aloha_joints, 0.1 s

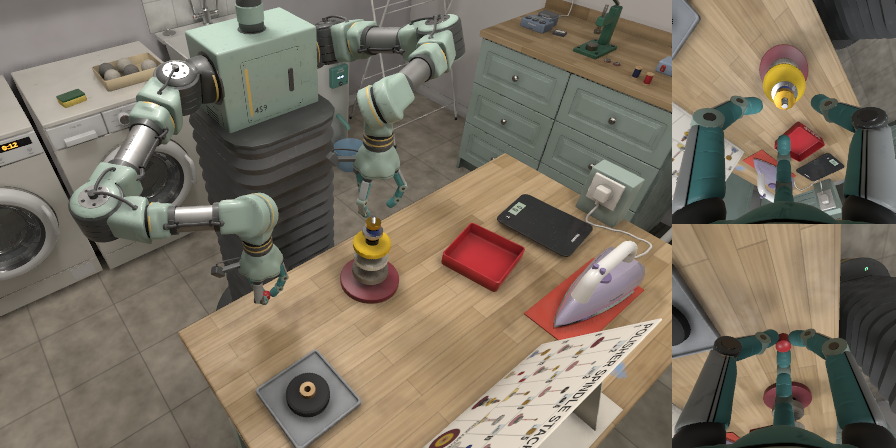R joints 74 52 -84 114 -136 106 71, 443 -261 97, 0 0 -100, -73 68 0, 14, tips 0 -16 146, 12 8 147, -14 8 147. L joints 108 12 -101 89 -103 101 -143, 494 1 266, -1 0 -100, -99 12 1, 60, tips 0 43 147, 31 -18 146, -31 -18 146. Torso joints 476. Base. Camera 1085 -547 941, -59 44 -68, 60 80 0
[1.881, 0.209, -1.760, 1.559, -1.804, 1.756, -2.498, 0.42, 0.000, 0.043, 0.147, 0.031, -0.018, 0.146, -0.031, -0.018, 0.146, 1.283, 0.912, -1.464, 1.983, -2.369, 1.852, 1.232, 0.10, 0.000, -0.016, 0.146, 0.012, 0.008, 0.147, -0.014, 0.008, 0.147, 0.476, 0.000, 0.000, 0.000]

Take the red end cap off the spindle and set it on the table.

[1.883, 0.212, -1.761, 1.565, -1.811, 1.750, -2.497, 0.46, 0.000, 0.041, 0.147, 0.035, -0.020, 0.147, -0.035, -0.020, 0.147, 1.179, 0.989, -1.483, 1.934, -2.379, 1.708, 1.120, 0.00, 0.000, -0.014, 0.145, 0.009, 0.007, 0.145, -0.010, 0.006, 0.145, 0.476, 0.000, 0.000, 0.000]
